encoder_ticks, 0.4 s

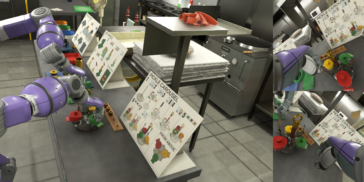R joints 130 80 -110 121 -110 55 -148, 474 -300 142, 0 -5 -100, 97 26 -2, 25, tips 15 27 124, 24 66 126, 7 66 125, -10 40 66. L joints 132 3 -103 104 70 -89 114, 462 -93 178, 2 1 -100, -98 -21 -3, 0, tips 15 -39 124, 24 -54 125, 6 -53 125, -10 -41 60. Torso joints 451. Base. Camera 250 -1068 748, 41 77 -49, 90 -42 11
3531,2957,799,3424,795,2674,363,25,15,27,124,24,66,126,7,66,125,-10,40,66,3552,2080,877,3230,2841,1032,3343,0,15,-39,124,24,-54,125,6,-53,125,-10,-41,60,451,0,0,2048

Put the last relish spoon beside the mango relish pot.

3531,2958,799,3424,795,2674,363,25,15,26,124,24,66,126,7,67,125,-10,40,66,3545,2081,871,3230,2833,1036,3345,0,16,-43,123,23,-51,124,6,-51,124,-10,-41,60,451,0,0,2048
